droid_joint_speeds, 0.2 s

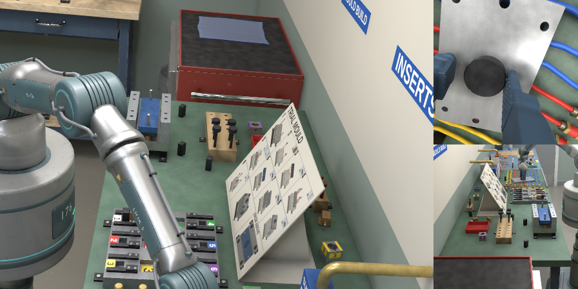R joints 43 65 59 0 55 -72, 556 -493 28, 0 0 -100, -47 88 0, 62. Torso joints 276. Base. Camera 658 -1260 967, -10 87 -48, 98 17 11

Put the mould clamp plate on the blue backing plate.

[0.00, 0.02, -0.03, 0.00, 0.01, 0.00, 0.32, 0.000, 0.000, 0.000, 0.00]
